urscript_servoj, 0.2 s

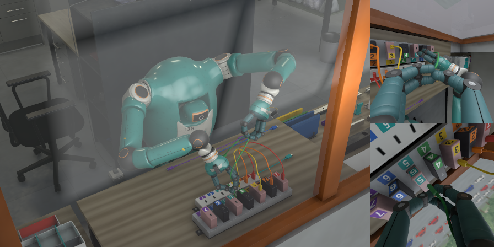R joints 68 49 -32 99 63 -83 -10, 595 -140 132, 46 31 -83, 37 79 50, 0, tips 0 -4 143, 12 11 147, -12 -3 141. L joints 115 50 -77 82 -60 55 -34, 558 -48 304, 23 -67 -71, -7 -74 67, 0, tips 0 7 129, 12 -4 130, -12 -2 130. Torso joints 468. Base. Camera 1536 -899 1233, -71 43 -55, 54 84 -4
servoj([1.1874, 0.8474, -0.5616, 1.7220, 1.1049, -1.4523, -0.1680]) # right
rq_move(255) # right
set_thumb([0.000, -0.004, 0.143]) # right
set_index([0.012, 0.011, 0.147]) # right
set_middle([-0.012, -0.003, 0.141]) # right
servoj([2.0100, 0.8794, -1.3377, 1.4336, -1.0469, 0.9515, -0.5860]) # left
rq_move(255) # left
set_thumb([0.000, 0.007, 0.129]) # left
set_index([0.012, -0.004, 0.130]) # left
set_middle([-0.012, -0.002, 0.130]) # left
set_torso([0.468])
set_base([0.000, 0.000, 0.0000])

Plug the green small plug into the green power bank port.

servoj([1.2150, 0.7872, -0.5912, 1.6762, 1.0503, -1.4462, -0.1005]) # right
rq_move(254) # right
set_thumb([0.000, 0.029, 0.117]) # right
set_index([0.012, -0.023, 0.127]) # right
set_middle([-0.012, -0.021, 0.129]) # right
servoj([1.9558, 0.9051, -1.3325, 1.4120, -1.0521, 0.9444, -0.6502]) # left
rq_move(254) # left
set_thumb([0.000, -0.005, 0.121]) # left
set_index([0.012, 0.006, 0.124]) # left
set_middle([-0.012, 0.007, 0.124]) # left
